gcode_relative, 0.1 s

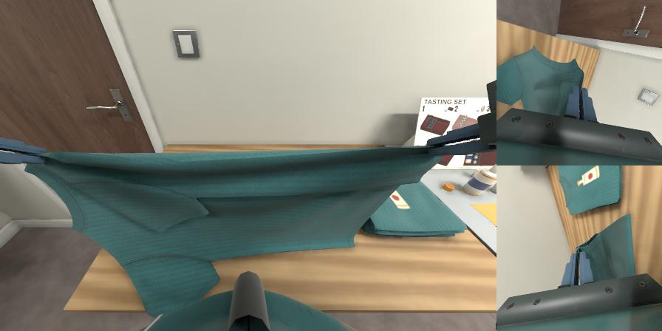R 340 -292 374, 69 0 -72, -72 0 -69, 5. L 337 340 358, 68 0 -73, 73 0 69, 3. Base. Head 0 40. Camera 115 0 525, 76 0 -64, 0 -100 0

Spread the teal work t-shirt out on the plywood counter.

T1 G91 G1 X0.0 Y0.0 Z0.0 A0.0 B0.0 C0.0 S6.6
T2 G91 G1 X0.0 Y0.0 Z0.0 A0.0 B0.0 C0.0 S0.5
M100 (base) -0.4 0.0 0.0
